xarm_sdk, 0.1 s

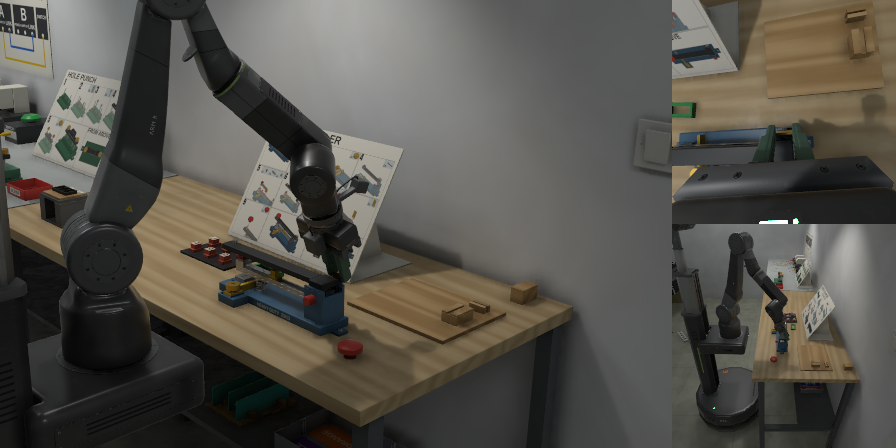R 447 -155 102, 41 12 -91, 2 -99 -12, 23. Base. Camera -596 -1212 668, 67 68 -30, 72 -70 2
arm.set_servo_cartesian([447.4, -155.1, 102.4, -172.3, -24.0, -2.1])
arm.set_gripper_position(175)
base.move(0.0, 0.0, 0.0)

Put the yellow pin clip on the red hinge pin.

arm.set_servo_cartesian([447.3, -154.0, 102.9, -172.6, -24.1, -2.0])
arm.set_gripper_position(99)
base.move(-0.1, 0.0, 0.0)
